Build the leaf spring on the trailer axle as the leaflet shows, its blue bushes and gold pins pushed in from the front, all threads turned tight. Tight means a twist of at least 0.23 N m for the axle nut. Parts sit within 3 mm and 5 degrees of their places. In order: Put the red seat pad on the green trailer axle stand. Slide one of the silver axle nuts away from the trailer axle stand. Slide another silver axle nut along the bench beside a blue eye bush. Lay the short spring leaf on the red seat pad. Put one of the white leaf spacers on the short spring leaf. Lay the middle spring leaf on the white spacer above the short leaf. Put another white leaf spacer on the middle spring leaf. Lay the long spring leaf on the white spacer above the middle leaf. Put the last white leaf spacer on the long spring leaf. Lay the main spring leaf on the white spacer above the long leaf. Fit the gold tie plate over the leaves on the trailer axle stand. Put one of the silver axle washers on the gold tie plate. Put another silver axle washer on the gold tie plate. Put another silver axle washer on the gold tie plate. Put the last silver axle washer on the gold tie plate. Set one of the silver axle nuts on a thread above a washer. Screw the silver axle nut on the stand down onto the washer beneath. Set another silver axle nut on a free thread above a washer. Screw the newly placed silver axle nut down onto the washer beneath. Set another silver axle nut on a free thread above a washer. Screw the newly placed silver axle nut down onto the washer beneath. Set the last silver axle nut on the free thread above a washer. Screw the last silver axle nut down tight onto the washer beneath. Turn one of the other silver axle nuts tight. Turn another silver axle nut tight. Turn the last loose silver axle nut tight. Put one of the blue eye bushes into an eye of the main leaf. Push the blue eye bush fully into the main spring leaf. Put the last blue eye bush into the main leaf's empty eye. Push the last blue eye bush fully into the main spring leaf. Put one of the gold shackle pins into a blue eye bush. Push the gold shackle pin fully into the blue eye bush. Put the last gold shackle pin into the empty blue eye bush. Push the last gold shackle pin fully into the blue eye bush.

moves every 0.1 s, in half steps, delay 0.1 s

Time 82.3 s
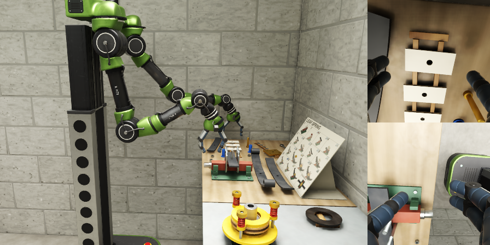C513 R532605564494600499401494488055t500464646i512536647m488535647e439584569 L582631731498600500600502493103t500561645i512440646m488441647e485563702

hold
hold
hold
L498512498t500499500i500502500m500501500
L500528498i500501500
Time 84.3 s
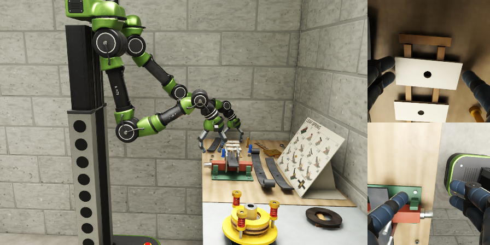C513 R532605564494600499401494488055t500464646i512536647m488535647e439584569 L583644731498600501600502492088t500553645i512449646m488448646e489559703

Lt500495500i500506500m500505500
Lt500500501i500501500m500501500
Lt500494500i500505500m500505500
Lt500493500
Li500505501
Lt500493500i500506501m500505501
Lt500494500i500506500m500506500
Lt500494500i500506500m500506500
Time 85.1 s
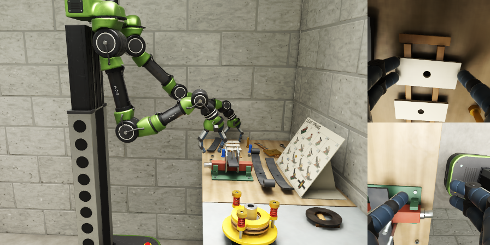C513 R531605563494600499401494488055t500464646i512536647m488535647e439584569 L583643731498600501600502492076t500547645i512455646m488453646e490559703

Lt500494500i500507500
Lt500493500m500505500
Lt500493500i500508500m500506500
Lt500495500i500506500m500504500
Lt500506501i500496501m500495501
Lt500515501i500486501m500486501
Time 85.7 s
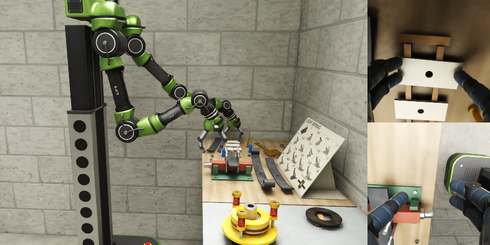C513 R531605563494600499401494488055t500464646i512536647m488535647e439584569 L583643731499600501600501492068t500543645i512457647m488457646e489559703

Lt500518500i500483500m500484500
Lt500516499i500485499m500486499
Lt500507499i500493499m500494499
Lt500502500i500498500
hold
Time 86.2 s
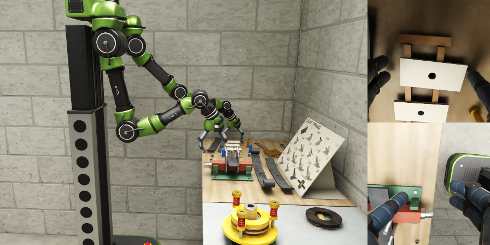C513 R532605564494600499401494488055t500464646i512536647m488535647e439584569 L583644731498600501600502492104t500561645i512440647m488440646e489559703

L496494500i500501500
L498488500
L498474500
L498454498
L498436498
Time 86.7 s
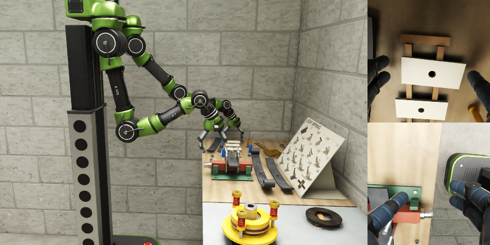C513 R532605564494600499401494488055t500464646i512536647m488535647e439584569 L583641731498600501600502492103t500561646i512441647m488440646e489560703

L496424498
L496426500
L496442498
L498460500
hold
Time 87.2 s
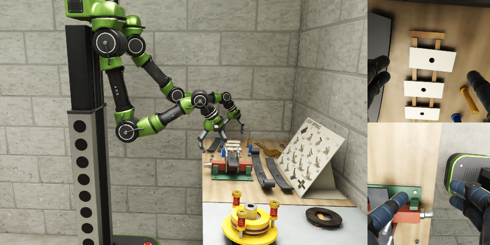C513 R531605564494600499401494488055t500464646i512536647m488535647e439584569 L583628731499600501600501492103t500561646i512441647m488440646e485563702

hold
hold
hold
L500512498t500498500i500501500m500502500
L502528496t500493501i500505501m500506501
L507552495498502500500t500497500i500502500m500503500
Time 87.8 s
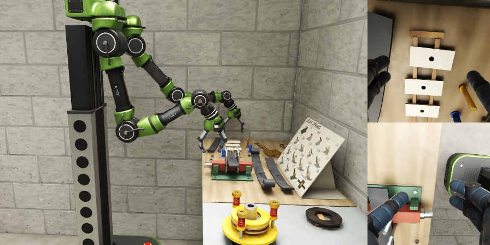C513 R532605564494600499401494488055t500464646i512536647m488535647e439584569 L583628731498600501600502492102t500560646i512441647m488441646e485563702

L511568495498504500500t500501500i500499500m500499500
L508568497i500498499
L504560498m500498500
L498542498
L496528498
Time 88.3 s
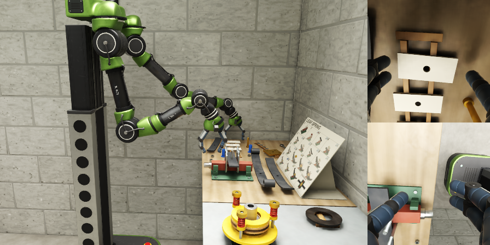C513 R532605564494600499401494488055t500464646i512536647m488535647e439584569 L585641730498600500600502490101t500560646i512442647m488442647e491558704

hold
hold
hold
Lt500497500i500505500m500504500
Lt500496500m500505500
Li500506500m500505500
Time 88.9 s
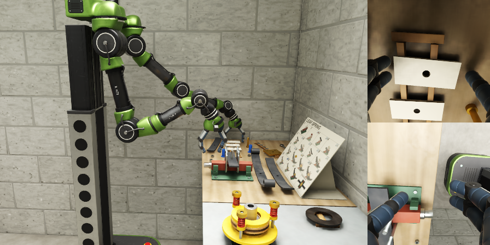C513 R532605564494600499401494488055t500464646i512536647m488535647e439584569 L585644730498600500600502490098t500558646i512444646m488443647e493555704

Lt500496500i500506500m500505500
Lt500496500i500506500m500505500
Lt500496500i500506500m500505500
Lt500496500i500506500m500505500
Lt500501500i500501500m500505500
Lt500498500i500502500m500502500
Lt500494500i500505500m500504500
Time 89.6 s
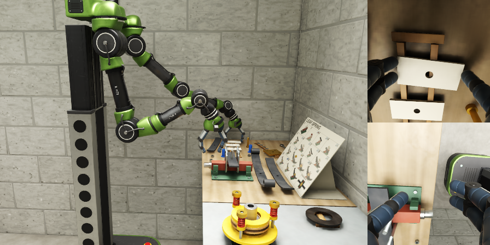C513 R532605564494600499401494488055t500464646i512536647m488535647e439584569 L585643730498600500600502490085t500554646i512452646m488452646e493556704

Lm500503500
Lt500493500m500504500
Li500506500m500505500
L496500500t500494500i500506500m500506500
Lt500494500i500506500m500506500
Lt500494500i500506500
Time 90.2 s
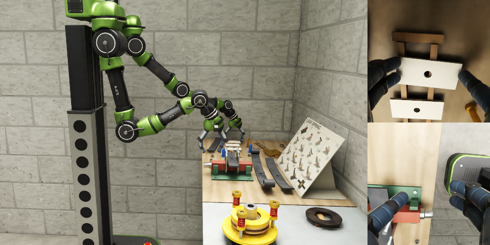C513 R531605563494600499401494488055t500464646i512536647m488535647e439584569 L585643730498600500600502490076t500548645i512456646m488455646e493555704

L496502500500500500500t500494500i500507500m500505500
Lt500493500m500506500
Lt500493500i500508500m500507500
Lt500492500
Lt500494500i500506500m500505500
Lt500505501i500495501m500494501
Lt500513501i500485501m500486501
Lt500516500i500482500m500483500
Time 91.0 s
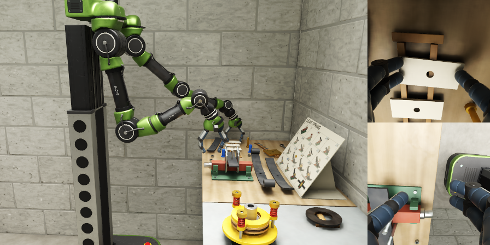C513 R531605563494600499401494488055t500464646i512536647m488535647e439584569 L586643730498600500600502490069t500544645i512458646m488458646e493555704

Lt500516499i500483499m500484499
Lt500507499i500493499m500493499
Lt500502500
hold
L496492498
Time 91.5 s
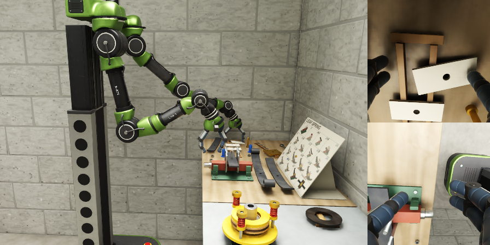C513 R532605564494600499401494488055t500464646i512536647m488535647e439584569 L585644730498600500600502490104t500561645i512440647m488440646e493555704

L498488498
L498474498
L498454498
L496436498
L496422500
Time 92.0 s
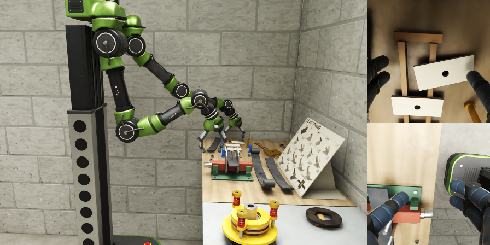C513 R532605564494600499401494488055t500464646i512536647m488535647e439584569 L585640730498600500600502490103t500561646i512440646m488440646e491557704

L496428500
L496440500
L496462498
hold
hold
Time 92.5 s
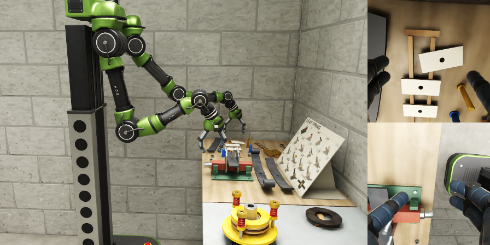C513 R531605564494600499401494488055t500464646i512536647m488535647e439584569 L585627730498600500600502491103t500561646i512440646m488440646e488561702

L498496500
hold
hold
hold
B501499500
B507494500
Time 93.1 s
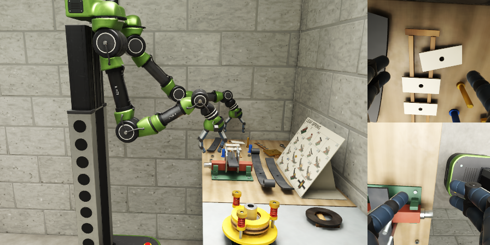C513 R532605564494600499401494488055t500464646i512536647m488535647e439584569 L585626730498600500600502490103t500561646i512440646m488440646e488561702

B517484500
B529473500
B538465499
B542462499
B539464499
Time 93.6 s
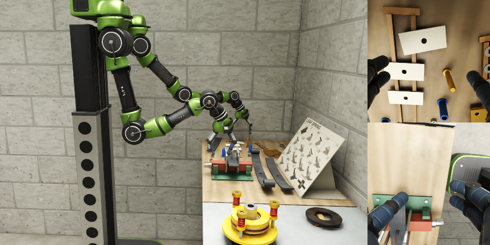C513 R543605552494600499401494488055t500464646i512536647m488535647e449584559 L597626718498600500600502490103t500561646i512440646m488440646e498561692

B531471499
B519482499
hold
hold
hold
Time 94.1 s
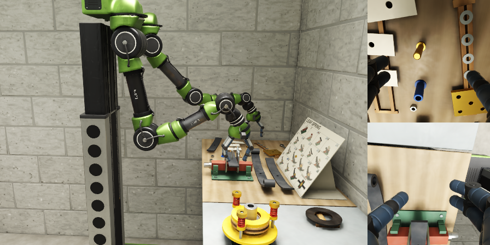C513 R554605539494600500401494488055t500464646i512536647m488535647e461584545 L609626706498600500599502490103t500561646i512440646m488440646e510562679

hold
hold
hold
hold
L496496500
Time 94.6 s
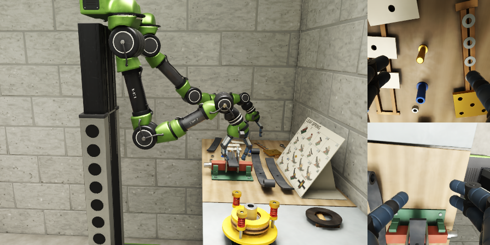C513 R554605540494600499401494488055t500464646i512536647m488535647e461584546 L608627706498600500599502490103t500561646i512440646m488440646e510561679

hold
hold
hold
hold
L491498509500496500500
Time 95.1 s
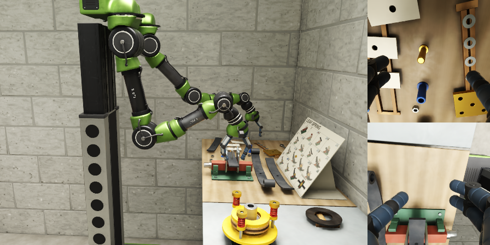C513 R553605540494600499401494488055t500464646i512536647m488535647e461584546 L608627707498600500599502490103t500561646i512440646m488440646e510561679

L479498524500490500500
L460498552500478500500
L443498576500468500500
L431498593500460500500
L431498595502460500500
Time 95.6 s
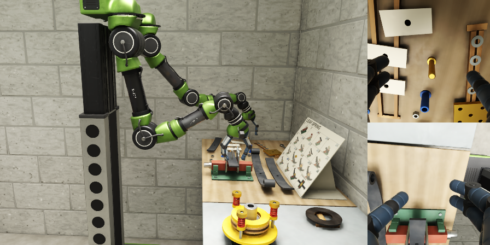C513 R554605540494600499401494488055t500464646i512536647m488535647e461584546 L602627716498600500600502503103t500561646i512440646m488440646e506564681

L443498578502466500500
L460498554502476500500
L478496530
L489498511
L496498502500498500500
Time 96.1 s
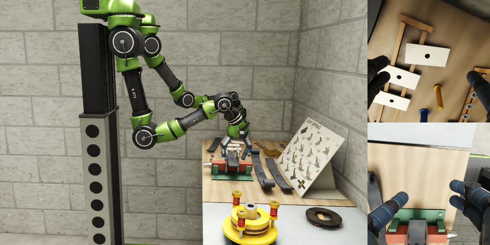C513 R554605540494600499401494488055t500464646i512536647m488535647e461584546 L592627729498600500597502523103t500561646i512440646m488440646e500567684

hold
hold
hold
L496510498t500498500i500502500m500503500
L496528500t500492501i500506501m500507501
L496552500500502500500t500497501i500503501m500503501
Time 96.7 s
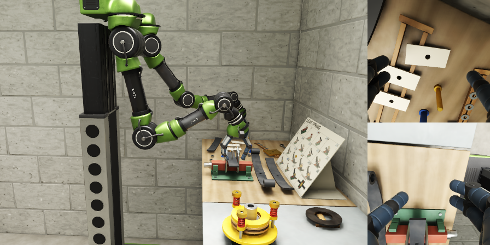C513 R554605540494600499401494488055t500464646i512536647m488535647e461584546 L592627729498600500597502523103t500561646i512441646m488441646e500567684

L496568500t500501500i500499500m500499500
L496570500
L496560500
L498542500
L498526500
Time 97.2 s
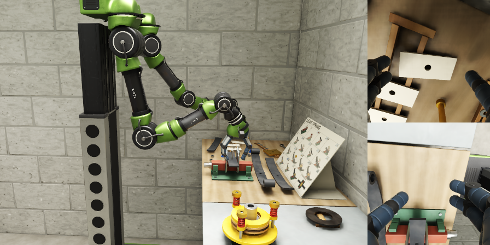C513 R554605540494600499401494488055t500464646i512536647m488535647e461584546 L592640729498600499597502522100t500559646i512442647m488442647e501566685

L496514498
L496504498
hold
Lt500497500i500504500m500504500
Lt500496500i500505500m500505500
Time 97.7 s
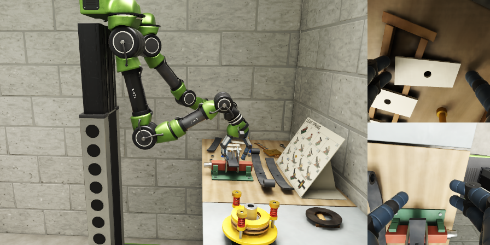C513 R554605540494600499401494488055t500464646i512536647m488535647e461584546 L592644729498600499597502522100t500559646i512441647m488442647e502565686

Lm500505500
Lt500496500i500505500m500505500
Lt500496500i500505500m500505500
Li500505500m500505500
Lt500496500i500505500m500505500
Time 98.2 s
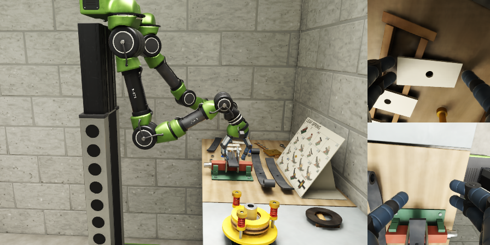C513 R554605540494600499401494488055t500464646i512536647m488535647e461584546 L592644729498600499597502522087t500553646i512449647m488450647e502565686

Lt500496500i500505500m500505500
Lt500496500i500505500m500505500
Lt500496500i500505500m500505500
Lt500496500i500505500m500505500
Lt500496500i500505500m500505500
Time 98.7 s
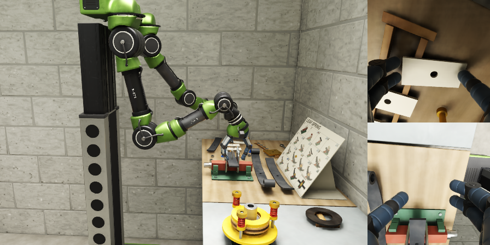C513 R554605540494600499401494488055t500464646i512536647m488535647e461584546 L592644729498600499597502522075t500548646i512456647m488456646e502565686

Lt500496500i500505500m500505500
Lt500496500i500505500m500505500
Lt500496500i500505500m500505500
Lt500495500i500505500m500505500
Lt500495500i500505500m500505500
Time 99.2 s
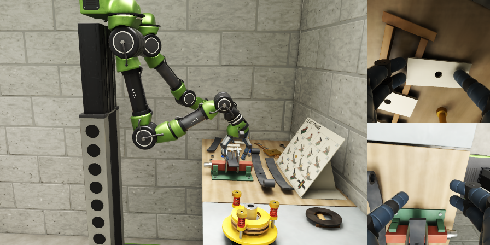C513 R554605540494600499401494488055t500464646i512536647m488535647e461584546 L592644729498600499597502522062t500542646i512463647m488463647e502565686

Lt500495500i500505500m500505500
Lt500495500i500505500m500505500
Lt500495500i500505500m500505500
Lt500495500i500505500m500505500
Lt500494500i500505500m500501500
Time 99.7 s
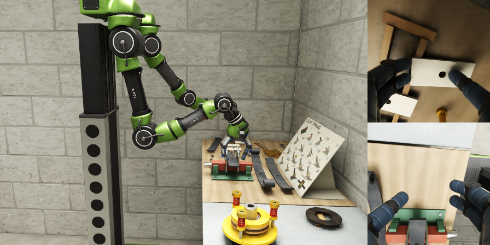C513 R554605540494600499401494488055t500464646i512536647m488535647e461584546 L592644729498600499597502522048t500535646i512470647m488469647e502565686

Lt500494500i500505500m500499500
Lt500494500i500501500m500499500
Lt500494500
Lt500494500
Lt500494500
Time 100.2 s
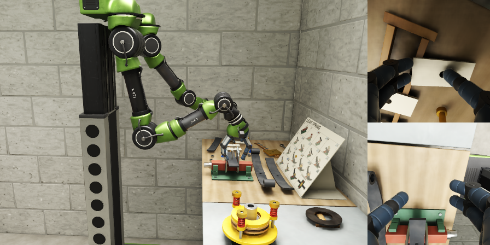C513 R554605540494600499401494488055t500464646i512536647m488535647e461584546 L592643729498600500597502522040t500527646i512471647m488469647e502565686

Lt500494500i500501500
Lt500493500
Lt500496498i500503499m500503499
Lt500495498i500506499m500505499
Lt500495498i500507499m500506499
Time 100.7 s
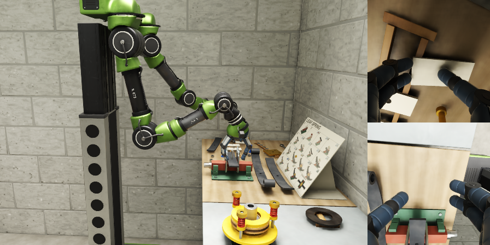C513 R554605540494600499401494488055t500464646i512536647m488535647e461584546 L592643729499600500597502522033t500520645i512471647m488470646e502565686

hold
hold
Lt500497500i500505499m500503500
Lm500503500
Lt500498500m500503500
Lt500503501i500501500m500500501
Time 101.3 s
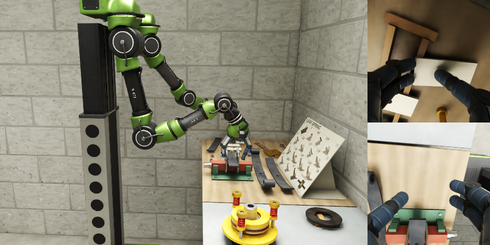C513 R554605540494600499401494488055t500464646i512536647m488535647e461584546 L592643729498600500597502522024t500516644i512475647m488474646e502565686

Lt500520504i500486502m500486502
Lt500538503i500471501m500471501
Lt500542500i500467499m500468499
Lt500536496
Lt500519496
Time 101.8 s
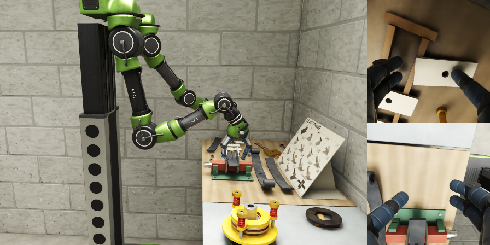C513 R554605540494600499401494488055t500464646i512536647m488535647e461584546 L592643729498600500597502522078t500547648i512452648m488451648e502565686

Lt500505499
Lt500498501i500498500m500499500
L498494498
L498490498
L498474498t500499500
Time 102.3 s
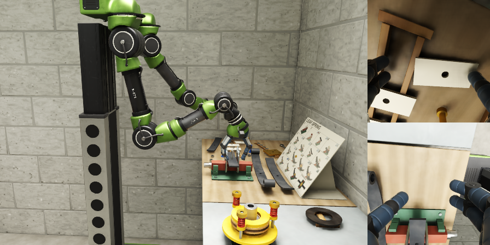C513 R554605540494600499401494488055t500464646i512536647m488535647e461584546 L592643729498600499597502522104t500562645i512441646m488441646e502565686

L498454500
L498436500
L498424500
L498426498
L498440498
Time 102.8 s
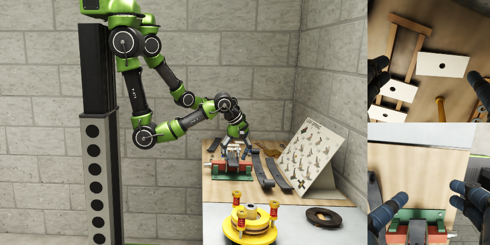C513 R554605540494600499401494488055t500464646i512536647m488535647e461584546 L592635730498600500597502522103t500561645i512441646m488441647e500567685

L496462498
hold
hold
L498496500
hold
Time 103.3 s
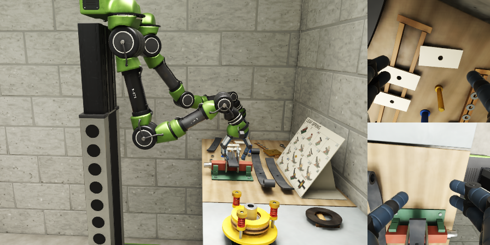C513 R554605540494600499401494488055t500464646i512536647m488535647e461584546 L592627729498600500597502522103t500561645i512441646m488441647e499567684

hold
hold
L504502502503504510500
L507506505506506519500
L507504505506506519500
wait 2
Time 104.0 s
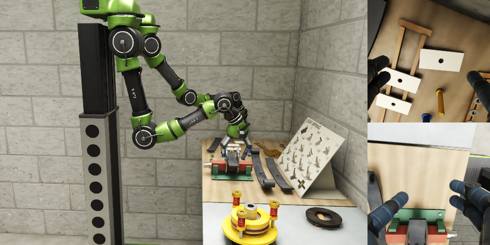C513 R554605540494600499401494488055t500464646i512536647m488535647e461584546 L593628730490600502598509520103t500561645i512441646m488441647e504563686

hold
hold
L498498498
B501500500
B507499500
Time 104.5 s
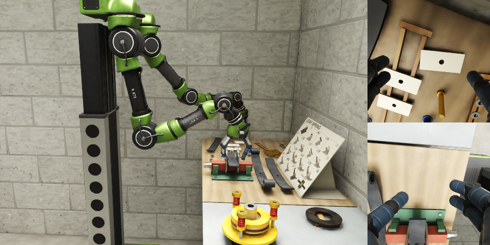C513 R554605540494600499401494488055t500464646i512536647m488535647e461584546 L593628730489599502597510520103t500561645i512441646m488441647e505563686

B516498500
B522497500
B519497500
L502500498
hold
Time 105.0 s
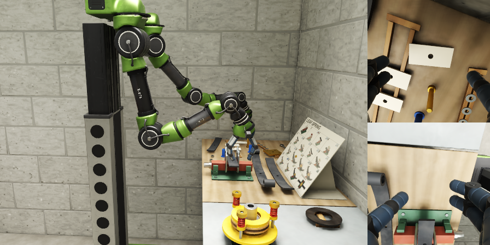C513 R561605539494600499401494488055t500464646i512536647m488535647e468584544 L601628729489599502597511520103t500561645i512441646m488441647e513562685

hold
hold
hold
hold
hold
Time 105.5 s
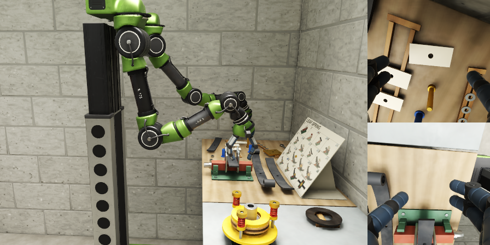C513 R560604539495600499401494488055t500464646i512536647m488535647e468584544 L599627729489599502598510520103t500561645i512441646m488441647e512563684

hold
hold
hold
hold
hold
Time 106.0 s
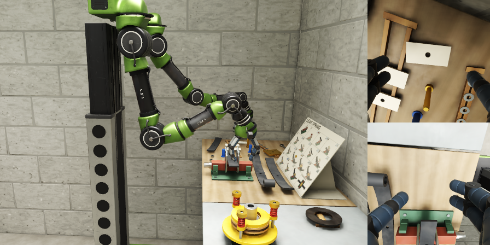C513 R561605539494600499401494488055t500464646i512536647m488535647e468584544 L600628729489599502597510520103t500561645i512441646m488441647e512563684

L498516500t500499500i500501500
L496534500498500502500m500501500
L492556501498502504500
L490564501496502504500
L490562499
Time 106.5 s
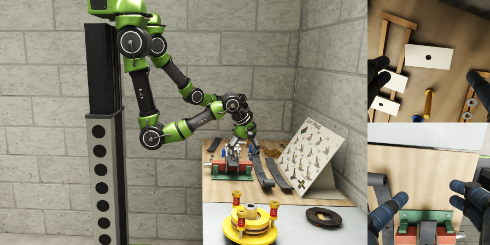C513 R561605539494600499401494488055t500464646i512536647m488535647e468584544 L600632729488599502597512519102t500560645i512441646m488441647e513562685

L490552499
L492536499500500500500
L494526497
L496516498
L496510498
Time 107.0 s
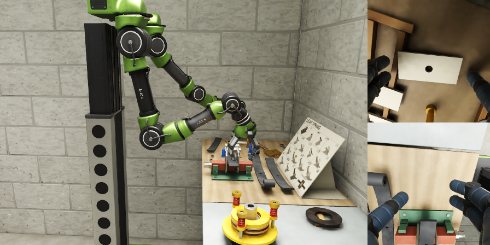C513 R561605539494600499401494488055t500464646i512536647m488535647e468584544 L598643729487599500597513519102t500560645i512441646m488441647e516559687

L496506498
hold
hold
Lt500495500i500505500m500504500
Lt500494500i500506500m500505500
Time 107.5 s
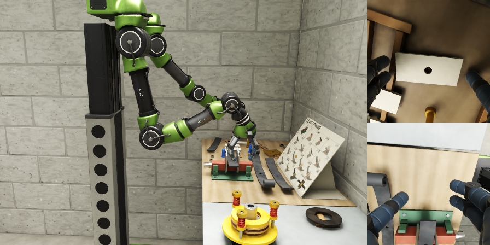C513 R561605539494600499401494488055t500464646i512536647m488535647e468584544 L599644729488599500598512519101t500559645i512441646m488441647e516558687

Li500506500m500505500
Lt500493500i500506500m500505500
Lt500493501i500506500m500505500
Lt500493501i500506500m500505500
Lt500493501i500506500m500505500
